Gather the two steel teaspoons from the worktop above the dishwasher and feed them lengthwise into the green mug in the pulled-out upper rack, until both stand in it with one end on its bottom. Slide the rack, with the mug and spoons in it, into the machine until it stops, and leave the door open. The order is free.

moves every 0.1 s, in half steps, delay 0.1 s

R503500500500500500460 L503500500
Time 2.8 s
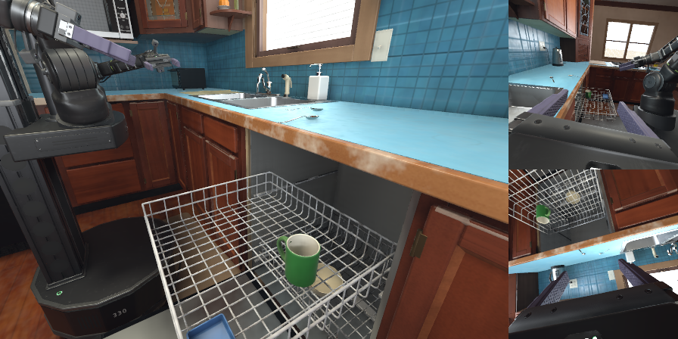C522 R427491398586540532463504593110e335424443 L399489530554517418416514448110e280494586

R506502500500498503460
R510506498500496506460
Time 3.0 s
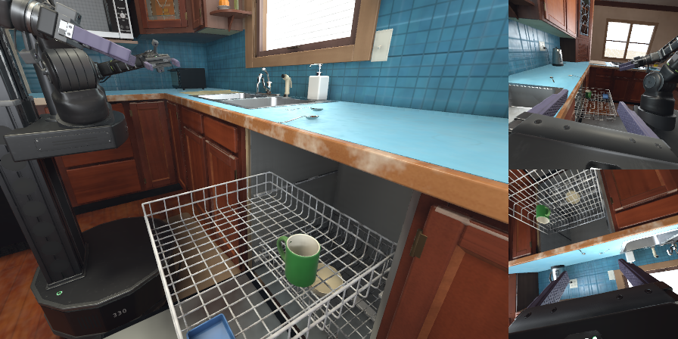C522 R427491398585541533463503593109e336424443 L399489530554517418416514448110e280494586

R517512496499494513500
R525516493498490520460
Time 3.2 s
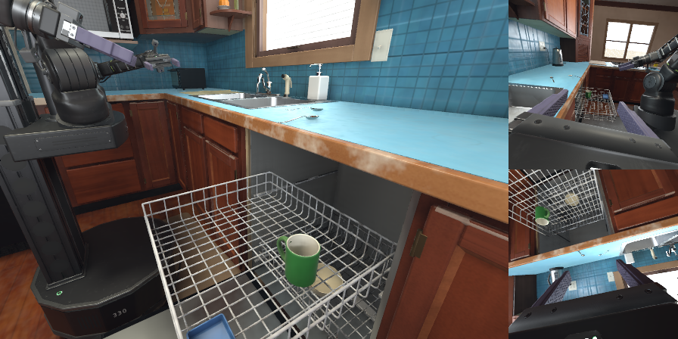C522 R428491398584543534461502592095e336424442 L399489530554517418416514448110e280494586

R539524489499484528460
R554532484497480537460
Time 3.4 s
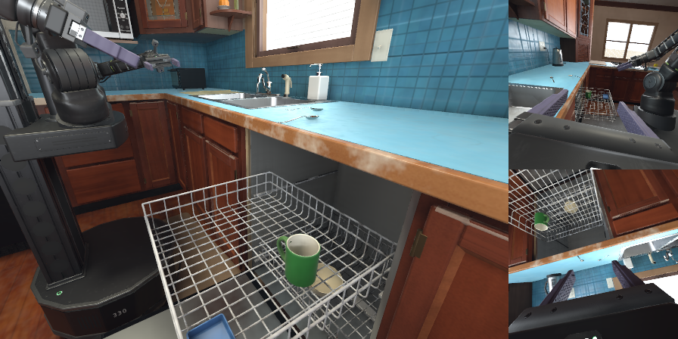C522 R431493397578551538457499590077e339422438 L399489530554517418416514448110e280494586

R571536480493482542463
R584538480489486540500
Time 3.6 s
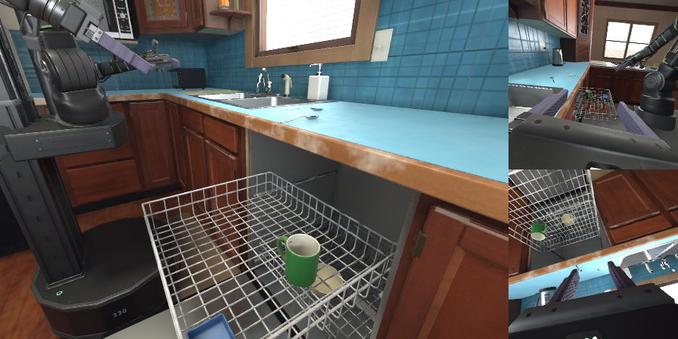C522 R440498394562565543449492586055e352419427 L399489530554517418416514448110e280494586

R597536484487490536500
R608534489485494532500
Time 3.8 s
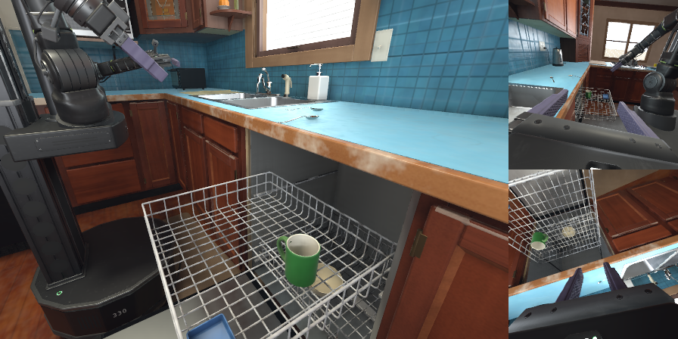C522 R447501393553573543447489584041e357418423 L399489530554517418416514448110e280494586

R614532494483496525500
R619528501481500518500
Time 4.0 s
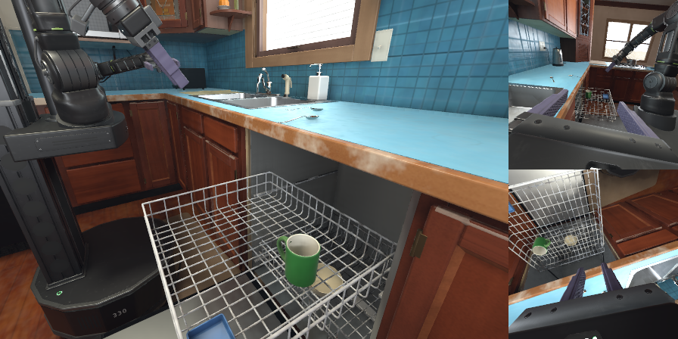C522 R459505392542581540446487583036e367419416 L399489530554517418416514448110e279494586

R621524508483504514500
R622522516484506510500
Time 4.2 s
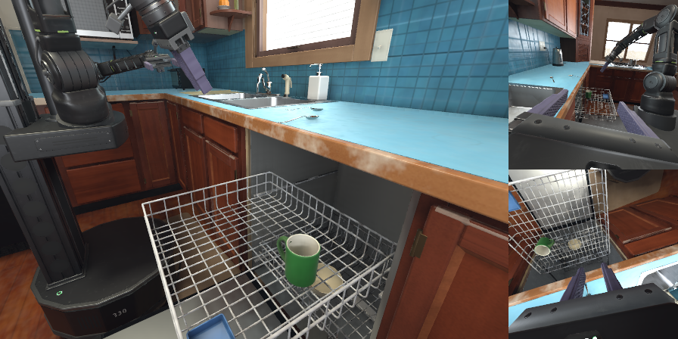C522 R472508392536586535447488584036e377422410 L399489530554517418416514448110e279494586

R622522524486506504500
R621520532487508499500
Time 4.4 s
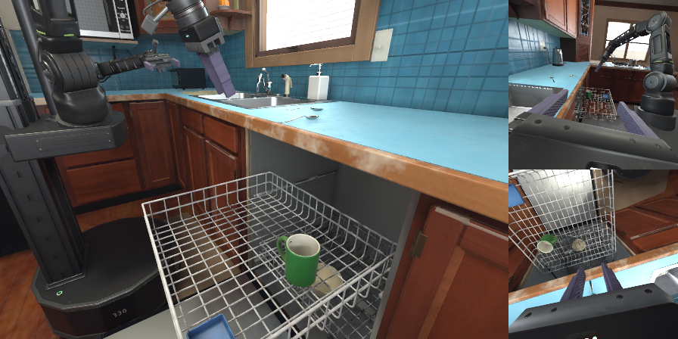C522 R486511394534589530449491585036e386425405 L399489530554517418416514448110e279494586

R614516536487508497500
R606512540491510495500
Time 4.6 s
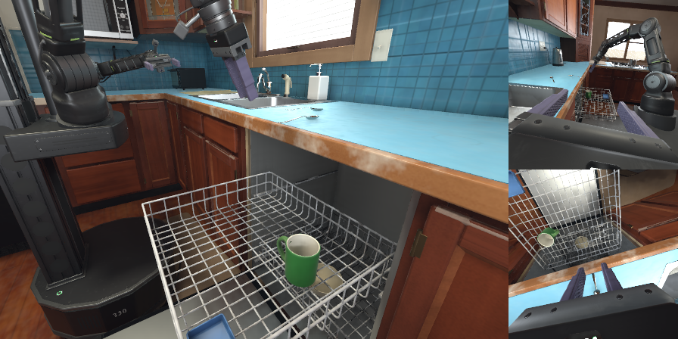C522 R499513398534591525451494587036e394430402 L399489530554517418416514448110e279494586

R589510538494510495500
R569508531495508493500
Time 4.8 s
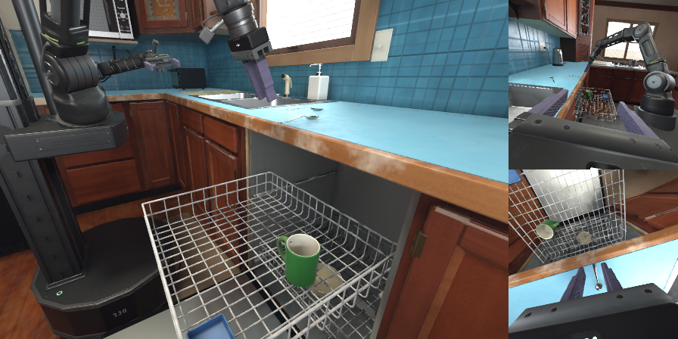C522 R510514402536591522454497589036e402434402 L399489530554517418416514448110e279494586

R548504521
R529502512498504496500
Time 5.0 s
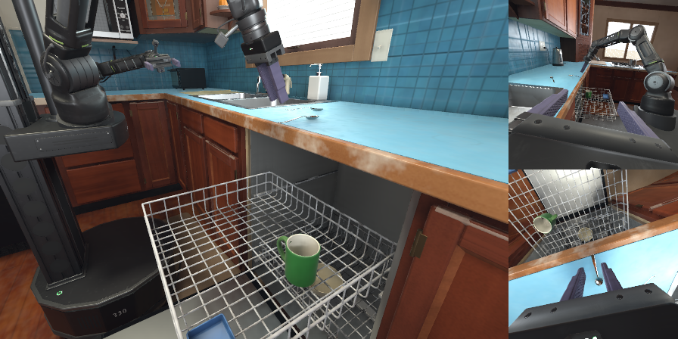C522 R517515406538590520456499590036e408438403 L399489530554517418416514448110e280494586

R516502506
hold
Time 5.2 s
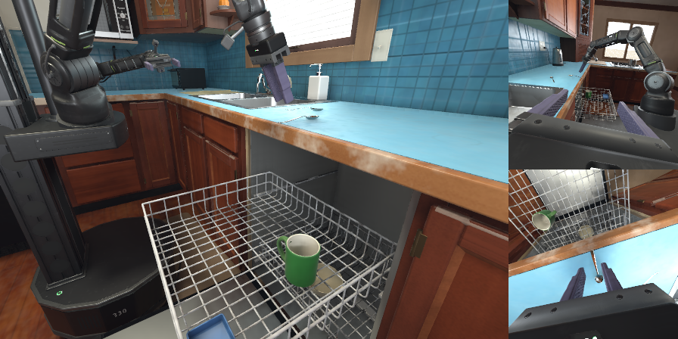C522 R519516407539590519457499590036e410439403 L399489530554517418416514448110e280494586

hold
hold
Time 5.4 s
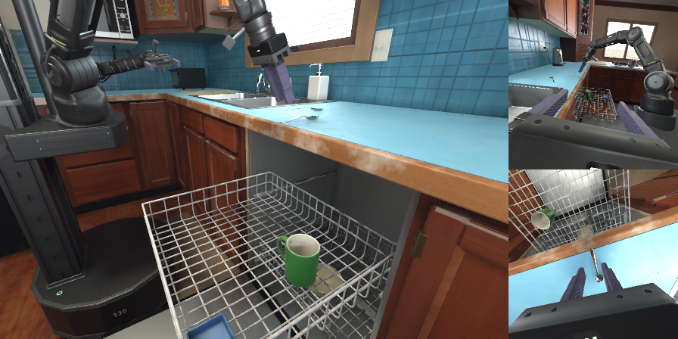C522 R520516407539590519457500590036e411440404 L399489530554517418416514448110e280494586

hold
hold
R498498499
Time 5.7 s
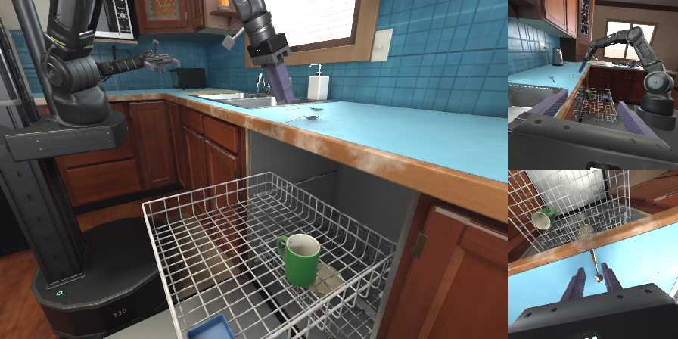C522 R520516407539590519457500590036e411440404 L399489530554517418416514448110e280494586

hold
hold
hold
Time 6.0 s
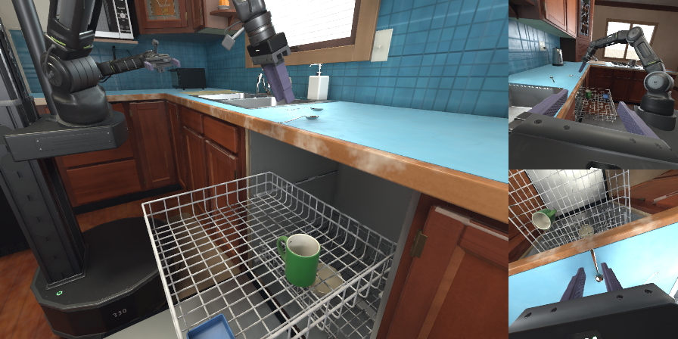C522 R520515407539590519457500590036e410439403 L399489530554517418416514448110e280494586

R505508504
R511520509
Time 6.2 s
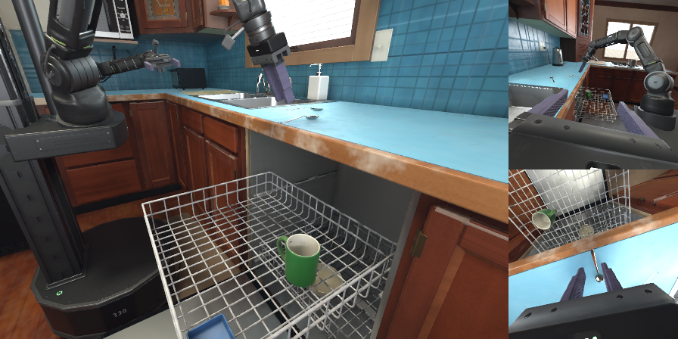C522 R520516407539590519457500590036e410439403 L399489530554517418416514448110e280494586

R519534514500502500500
R522546517
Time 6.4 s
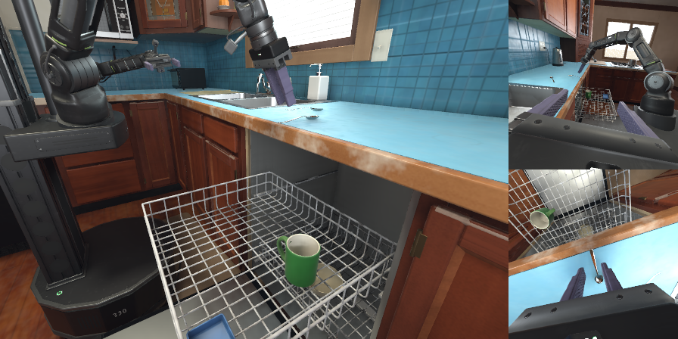C522 R521518408539590519457500590036e412440404 L399489530554517418416514448110e280494586

R521546516
R515536513
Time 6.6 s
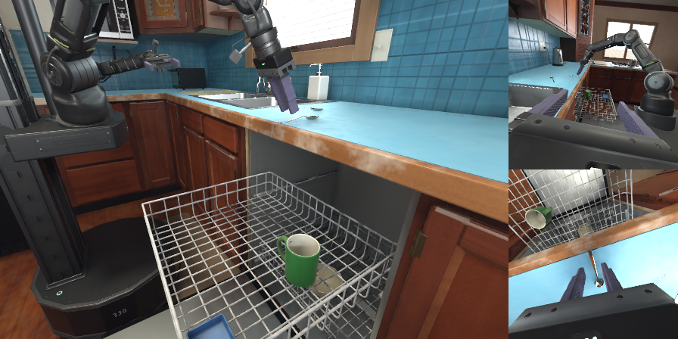C522 R524524410539590519458500591036e415443404 L399489530554517418416514448110e280494586

R509526508e510512495
R503518503e504508493
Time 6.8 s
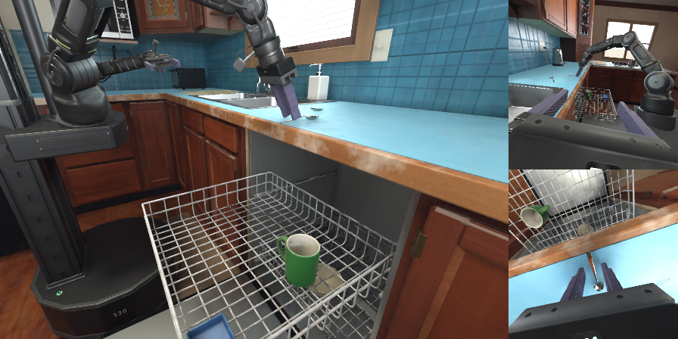C522 R526528411539590519458500591036e417445404 L399489530554517418416514448110e280494586

R503512500
R502506501
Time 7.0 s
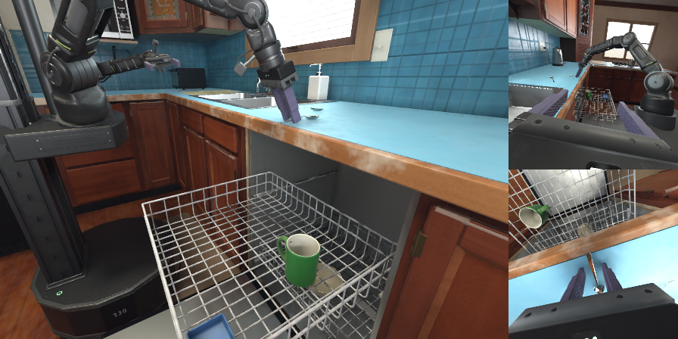C522 R526529411540590518458500591036e418446403 L399489530554517418416514448110e280494586

R502508501
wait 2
R502508501500500500464
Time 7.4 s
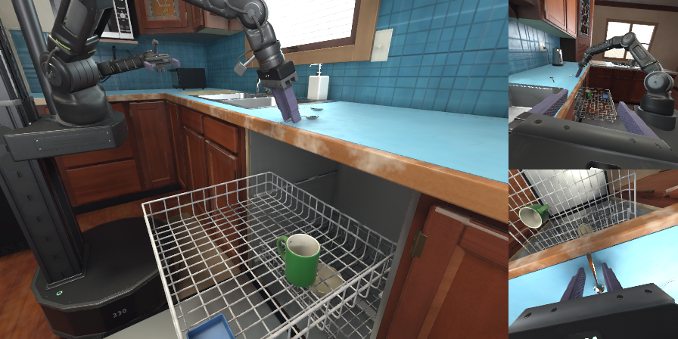C522 R526529411540590519458500591036e418446403 L399489530554517418416514448110e280494586

hold
hold
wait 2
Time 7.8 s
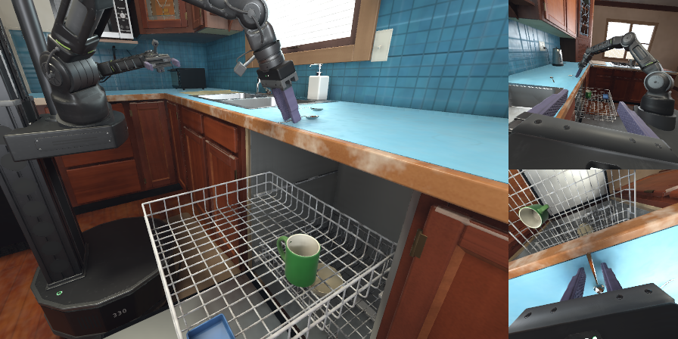C522 R526529411540590519458500591026e418446403 L399489530554517418416514448110e280494586

hold
hold
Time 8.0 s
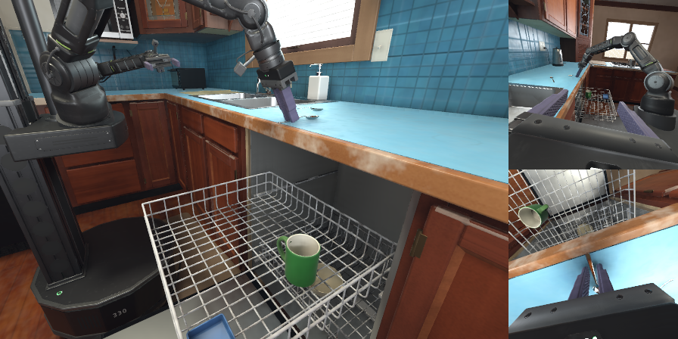C522 R526529411540590519458500591008e418446404 L399489530554517418416514448110e280494586

L500500500
hold
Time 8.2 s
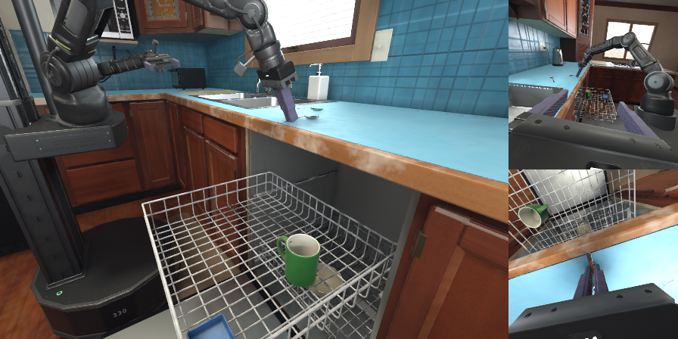C522 R526529411540590519458500591006e418446404 L399489530554517418416514448110e280494586

R500508500
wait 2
R500502500
R501496498498498499500
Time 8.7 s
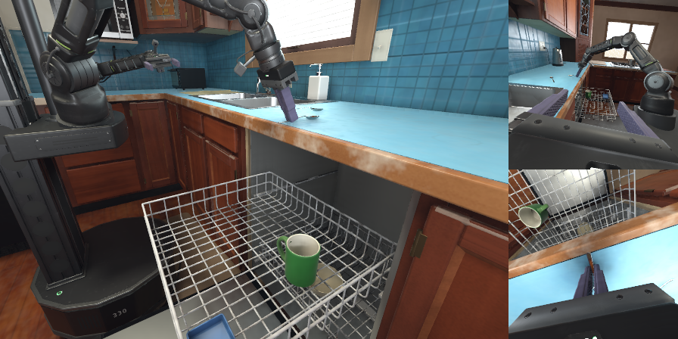C522 R526529411540590519458500591006e418446404 L399489530554517418416514448110e279494586

R500480497494494495500
R500458494491492489500
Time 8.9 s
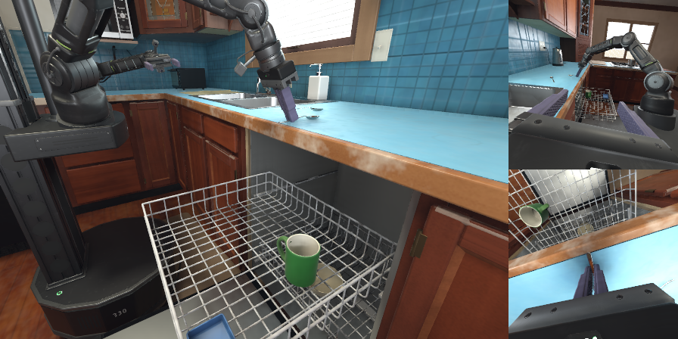C522 R526529411540590518457501590006e418446404 L399489530554517418416514448110e279494586

R496434483483488483500
R494418468476482476500
